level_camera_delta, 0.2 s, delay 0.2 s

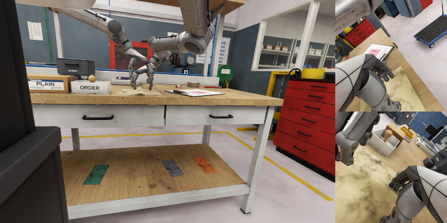R -140 101 917, -1 100 0, -98 -1 -22, 72, tips 11 7 134, 25 95 136, 7 95 135, -11 95 131. L -129 48 775, 1 100 0, -97 1 -23, 57, tips 13 -14 134, 25 -87 136, 6 -88 135, -11 -88 131. Camera 967, 1 25 97, 100 -6 0

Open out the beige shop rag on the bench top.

R501504500500500501489t501506501i500494500m500495500r500495500 L500501501500500500501t500500501i500500500m500500501r500500500
